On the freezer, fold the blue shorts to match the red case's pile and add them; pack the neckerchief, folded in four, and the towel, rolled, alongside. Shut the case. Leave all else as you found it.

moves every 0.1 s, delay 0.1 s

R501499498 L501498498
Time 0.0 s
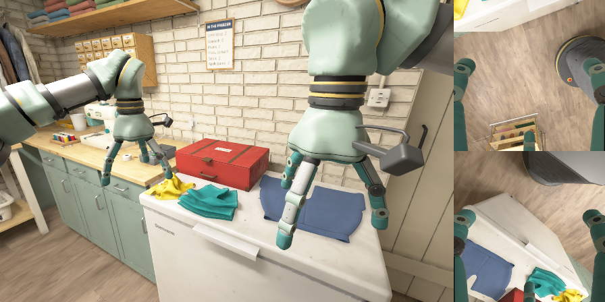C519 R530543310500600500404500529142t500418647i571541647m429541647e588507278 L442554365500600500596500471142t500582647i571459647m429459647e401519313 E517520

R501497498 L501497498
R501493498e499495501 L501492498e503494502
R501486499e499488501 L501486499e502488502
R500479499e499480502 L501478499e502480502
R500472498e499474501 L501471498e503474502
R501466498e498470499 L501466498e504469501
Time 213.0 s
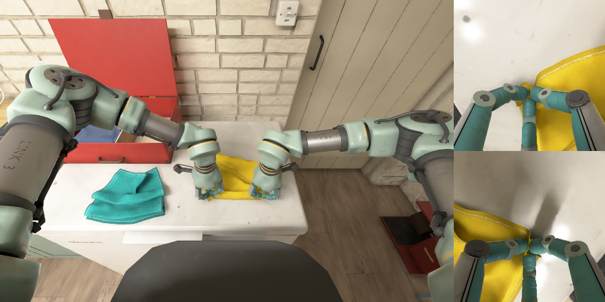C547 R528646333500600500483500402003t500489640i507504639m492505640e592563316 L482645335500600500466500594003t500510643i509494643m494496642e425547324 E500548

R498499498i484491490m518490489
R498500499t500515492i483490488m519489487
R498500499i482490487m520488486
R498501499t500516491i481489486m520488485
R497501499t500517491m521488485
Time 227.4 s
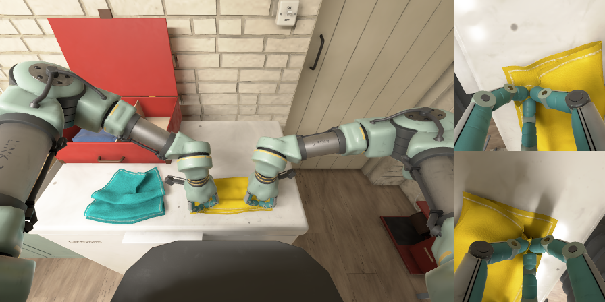C547 R523644325500600500483500402002t500490643i507504641m492505642e589563318 L479644323500600500466500594002t500510643i508495643m494496642e421545323 E500548

Rt500510494i488493491m514492490 Lt500491494i485509489m513508490
R502498496t500493501i505503501m496502500 L497498496t500508501i503499499m495497500
R502498497t500481503i518511505m483510504 L497498498t500519503i517491503m481489504
R503497498t500479503i521512505m480511504 L497497499t500521504i519488504m478487505
Rt500484503m483510504 L498497499t500516503i517490504
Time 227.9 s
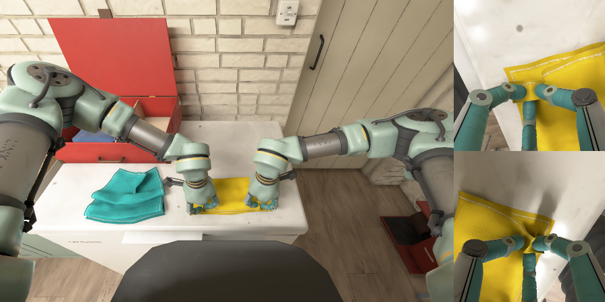C547 R524644324500600500483500402022t500479645i515509644m485509644e590563317 L478644322500600500466500594022t500521645i516491644m485491644e420545323 E500548

R502497499t500494501i508504501m492504501 L498497499t500506501i508495501m492495501
R502497499m498501501 L497498499i502499500m498499500
R502497499 L497498499
R502497499 L497498499
R502497499 L498497499
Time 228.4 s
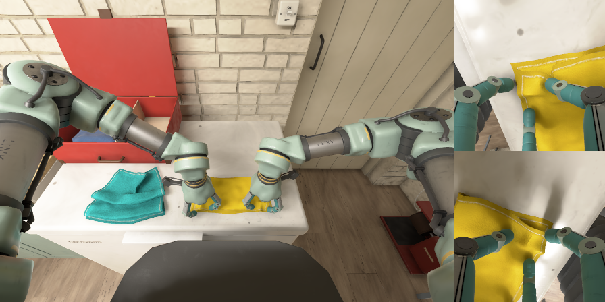C547 R525643324500600500483500402047t500468647i527515646m473515647e591562317 L477643322500600500466500594047t500532647i527484646m473484647e419544322 E500548

R502497499 L498497499
R502498499e501496500 L498497499
R502498499 L497497499
R502496499 L497497499
R502490499 L497492499
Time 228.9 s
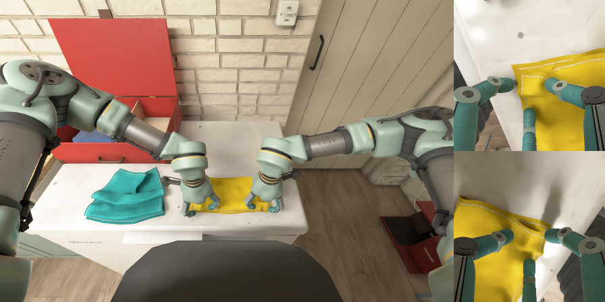C547 R526643324500600500483500402047t500468647i527515646m473515647e592561317 L476643322500600500466500594047t500532647i527484646m473484647e418544322 E500548

R502482499 L498486499
R504474499 L497478499
R507468499 L495473498500501500500e493478495
R513465499 L491470499500504500500
R518464500 L487470501500509500500
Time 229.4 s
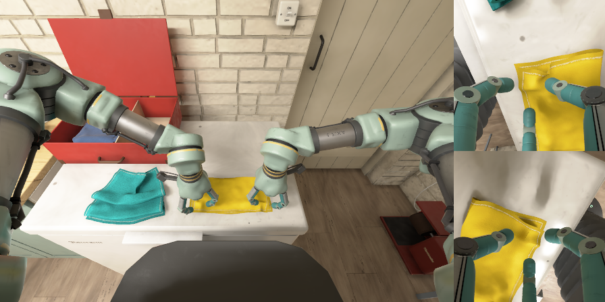C547 R528634324500600500483500402047t500468647i527515646m473515647e594556316 L475636322500600500466500594047t500532647i527484646m473484647e416539321 E500548

R525465501 L482471503500512500500
R531467502 L478473506500514500500
R538470502 L472476508500514500500
R543473503 L468478510500514500500
R547478503 L464481512500513501500
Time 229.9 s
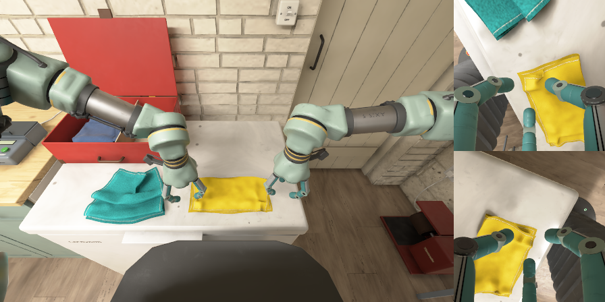C547 R540621325500600500483500402047t500468647i527515646m473515647e604546310 L466625324501600500483500599047t500532647i527484646m473484647e409529316 E500548

R548482504 L464484513500513501500e467494482
R544487503 L467489511500511501500e471501485
R536491503 L473492509500508500500e478503488
R523495501 L482496505500505500500
hold
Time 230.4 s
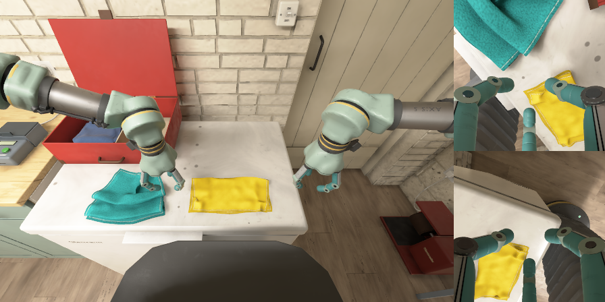C547 R557615327500600500483500402047t500468647i527515646m473515647e618542297 L453620329500600500499500600047t500532647i527484646m473484647e396526309 E500548

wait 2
R500499499
hold
L504499501
L512499504
L523500508t500498499i497501499m503502499
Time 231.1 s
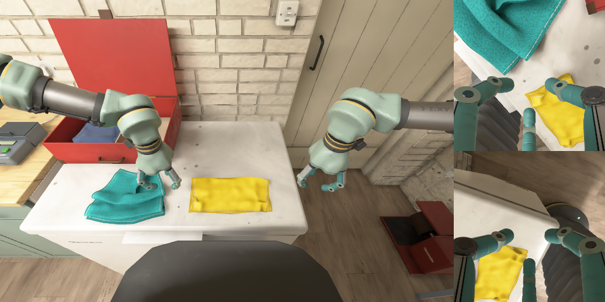C547 R559615327500600500483500402047t500468647i527515646m473515647e620542295 L452620330500600500500500600047t500532647i527484646m473484647e395526308 E500548

L534501512501500500500t500494499i493504498m507504498
L542502515t500498500i498501500m502501500
L547504517502500500500t500496499i495503499m505503499
L548506517t500503501i503498501m497498501
L547507516502500500500
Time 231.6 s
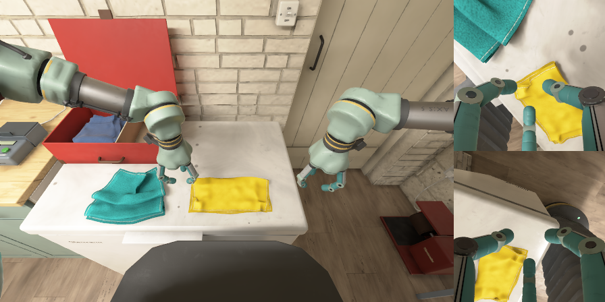C547 R559615327500600500483500402047t500468647i527515646m473515647e620542295 L465621335500600501500499600038t500528646i523487646m477487646e407528315 E500548

L544509514502500499500t500502501i503498501m497498501
L541511513502500499500
L538513513502500499500
L535514512502500500500
L532515511502500500500e537516509
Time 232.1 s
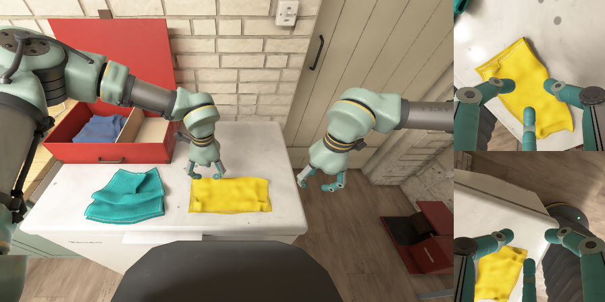C547 R559615327500600500483500402047t500468647i527515646m473515647e620542295 L483625342500600503500497600043t500529647i525485646m474485647e424533322 E500548

L530518509e534516507
L527522508
L523528506501500499500
L518529505
L513527503
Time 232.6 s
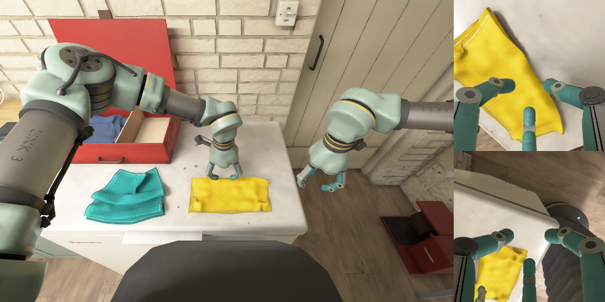C547 R559615327500600500483500402047t500468647i527515646m473515647e620542295 L496634347500600504500496600043t500529647i525485646m474485647e437540325 E500548

L508522502
L504517500501500500500
L501513499
L500510499
L499507499
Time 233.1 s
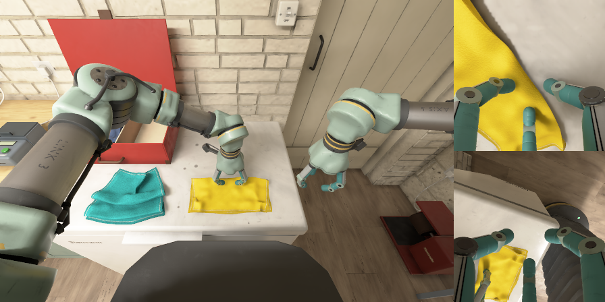C547 R559615327500600500483500402047t500468647i527515646m473515647e620542295 L500644348500600505500495600043t500529647i525485646m474485647e442548326 E500548

hold
Li500500501
Lm500500501
Li500500501
hold
hold
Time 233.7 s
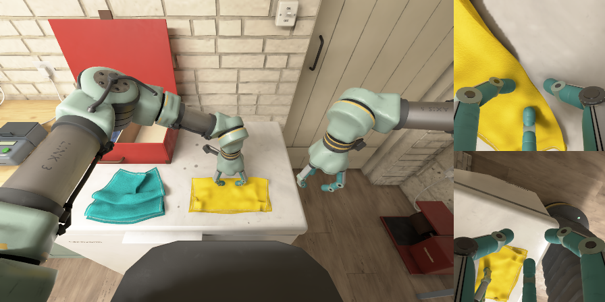C547 R559615328500600500483500402047t500468647i527515646m473515647e620542296 L500645348500600505500495600042t500529647i525485646m475485646e443549326 E500548

Lm499500501
R498499499500501500500 Lt500498500i498501500m502501500
R496500499500502500500 L498503498t500492498i491505497m509505497
R492500498500504500500 Lt500499500i499501500m501501500
R489501497500505500500 Lt500492497i490506496m510506496
R486501495500507500500t500501500i499500500 Lt500499501i501499502m499500502
R485502495500508500500 Lt500496499i496502499m504502499
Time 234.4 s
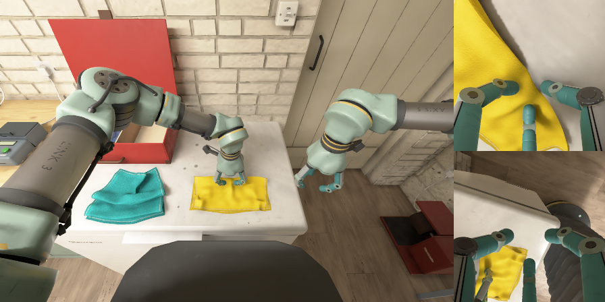C547 R557616327500600500479500402047t500468647i527515646m473515647e619542297 L500645348500600505500495600032t500525646i520488644m480488645e442549326 E500548

R484502494500509500500 L499500498t500491497i489506496m510506496
R484503494500509500500 L499501497t500500501i502499502m498499502
R483503494500509500500 Lt500495499i495503499m505503499
R483503495500509500500 Lt500503503i504497504m496497504
R483502495500509500500 Lt500499501i501499503m498499503
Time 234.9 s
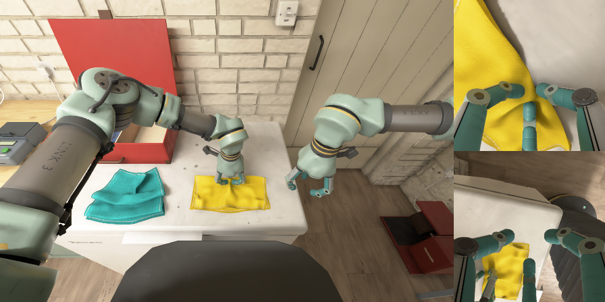C547 R551617325500600500467500405045t500469647i526515646m473515647e615544300 L500645348500600505500495600018t500519645i514492643m486492643e443549326 E500548

R483502495500509500500 L498500498t500498499i498501500m502501500
R484502495500509500500e487502511 Lt500489495i488506495m511506495
R484503494500509500500 Lt500500501i501498501m498498501
R484503494500508500500 L499500498t500495498i493503497m506503497
R483503494500508500500 Lt500487494i483509490m517508490
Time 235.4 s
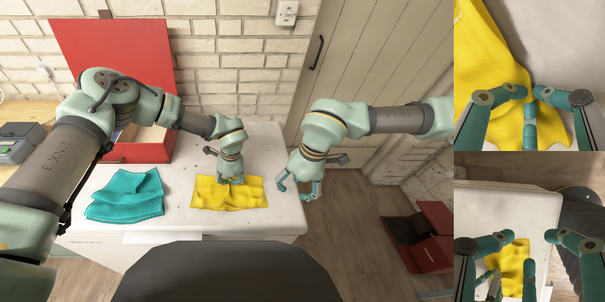C547 R545619324500600500455500411045t500469647i526515646m473515647e611545305 L500645347500600505500495600009t500514644i511495643m489495643e442549326 E500548

R483503495500509500500t500502500i498499500m504498499 L499500498t500479487i474514480m526514481
R483503495500509500500t500506498i493496498m508495497 Li476513481
R483502494500509500500t500501500i499500500m501500500 L499500498
R484502494500509500500i501501501 L499500497i477513482
R484502494500509500500t500497501
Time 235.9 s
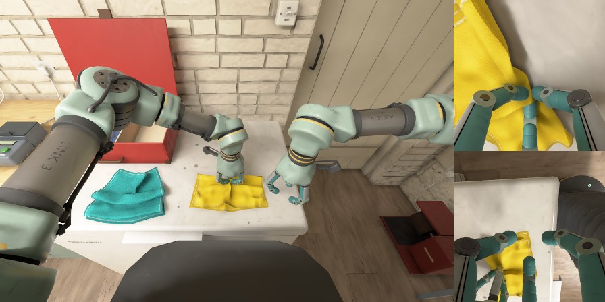C547 R538620322500600499445500417036t500473646i523513645m478513645e606547309 L500645347500600505500495600005t500512643i509495642m491496642e443549326 E500548

R484503495501509500500 Lt500481489
R483503495500509500500m499500500
R483503495500509500500
R483503495500509500500
R484502495500509500500
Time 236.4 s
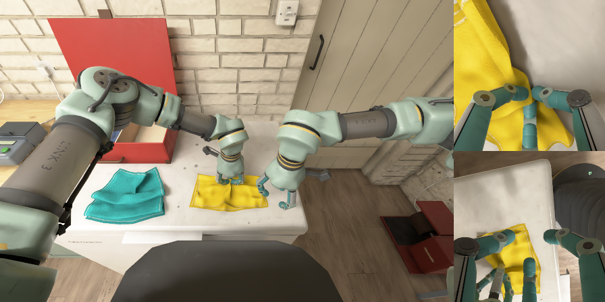C547 R532622320500600499434500425043t500470646i525515647m475515647e601550312 L500645347500600505500495600005t500512643i509495642m491496642e443549326 E500548

R484502494500508500500
R485502494500508500500
R486502495500507500500 L499498498
R489502496500506500500 L499495498
R492501497500504500500 L499493498498500499500
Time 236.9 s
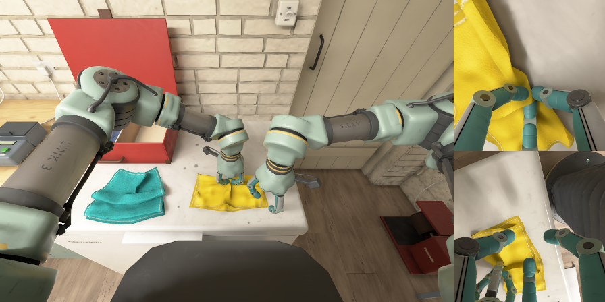C547 R526623318500600500426500433043t500470646i525515647m475515647e595553315 L500645347500600505500495600005t500512643i509495642m491496642e443549326 E500548

L499493499495500498500
L499493500490500497500m523512483
L498493500486500496500i477514481
L498493501482500495500
L499493501481500494500t500481489i477514482
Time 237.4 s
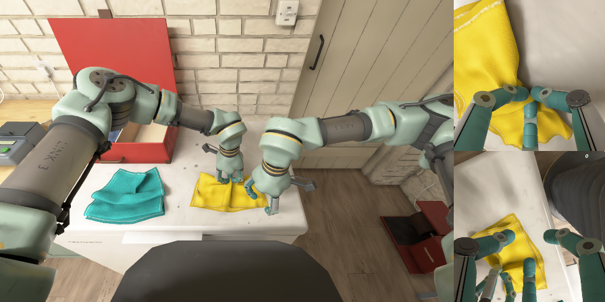C547 R524624317500600499423499436043t500470646i525515647m475515647e593554316 L500643347502600496500504600003t500511643i508495643m493498641e441549326 E500548

L499493501482500494500
L499494500485500495500
L500495499489500496500t500481488i477514481
hold
hold
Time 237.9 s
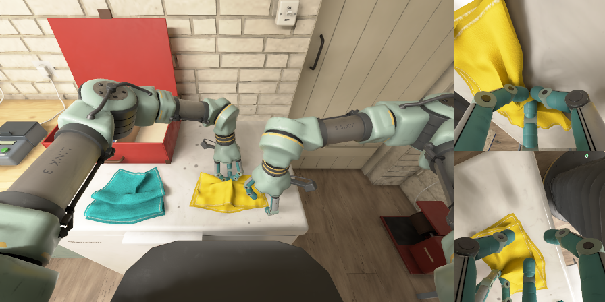C547 R524624317500600499424499436043t500470646i525515647m475515647e593554316 L500641347510596473501527596002t500511644i507495643m493498641e441555326 E500548

L499498499
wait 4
R499499499
R499499500
hold
hold
